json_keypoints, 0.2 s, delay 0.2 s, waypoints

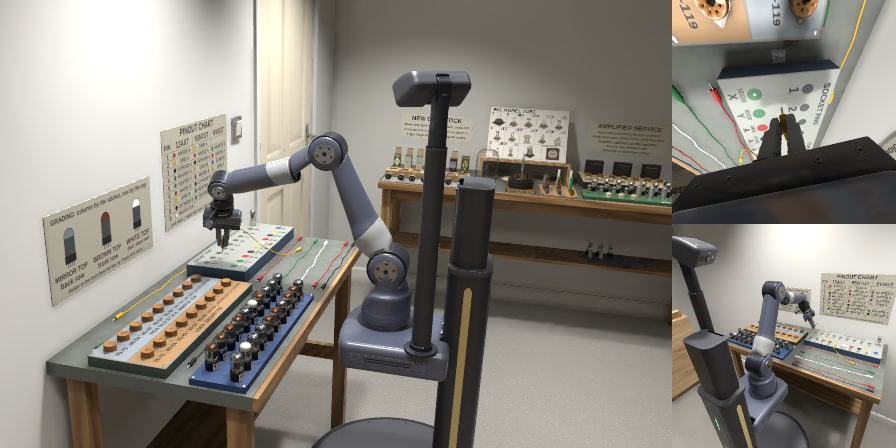R 595 -68 121, 16 -37 -91, 97 25 7, 10. Base. Camera -168 1675 767, 21 -93 -29, -97 -23 3
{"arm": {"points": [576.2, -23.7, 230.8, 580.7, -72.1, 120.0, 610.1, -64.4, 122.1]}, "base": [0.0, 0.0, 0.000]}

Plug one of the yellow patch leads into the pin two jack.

{"arm": {"points": [622.7, -28.0, 198.1, 638.8, -99.7, 102.7, 657.7, -93.2, 103.1]}, "base": [0.3, 0.2, -0.001]}
